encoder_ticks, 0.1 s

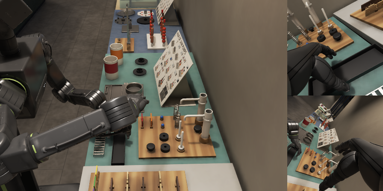R joints 132 75 -118 92 148 -70 -58, 475 -304 410, 11 32 -94, 30 89 34, 81, tips 13 -10 103, 18 89 104, 3 90 105, -11 90 102, -24 88 86. L joints 10 16 -44 119 3 -77 52, 415 -11 51, -2 -32 -95, -100 6 0, 75, tips 13 4 105, 20 -83 105, 5 -83 105, -9 -34 55, -18 -33 50. Torso joints 754. Base. Camera 458 -961 957, 6 81 -58, 100 -8 -1
3552,2902,710,3099,3730,1253,1383,81,13,-10,103,18,89,104,3,90,105,-11,90,102,-24,88,86,2156,2228,1550,3407,2085,1176,2643,75,13,4,105,20,-83,105,5,-83,105,-9,-34,55,-18,-33,50,754,0,0,2048

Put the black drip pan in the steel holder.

3551,2903,710,3099,3730,1253,1383,81,13,-10,103,18,89,104,3,90,105,-11,90,102,-24,88,86,2157,2223,1547,3404,2081,1176,2644,75,13,5,104,21,-83,105,5,-83,105,-9,-34,55,-18,-33,50,754,0,0,2048
